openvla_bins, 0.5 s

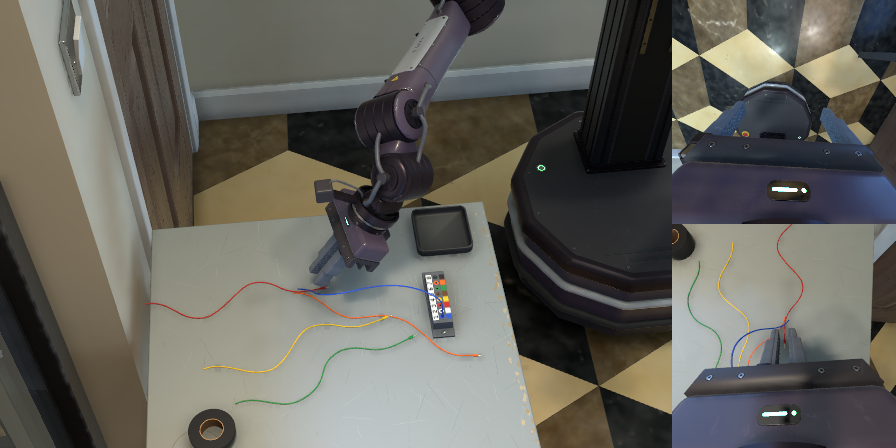R -22 70 1538, -53 65 54, -27 -74 62, 12. L 635 -92 1743, 3 64 77, -100 9 -4, 110. Camera 2027, -3 -64 -77

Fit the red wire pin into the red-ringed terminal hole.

128 134 135 128 133 134 35 128 128 128 128 128 128 255
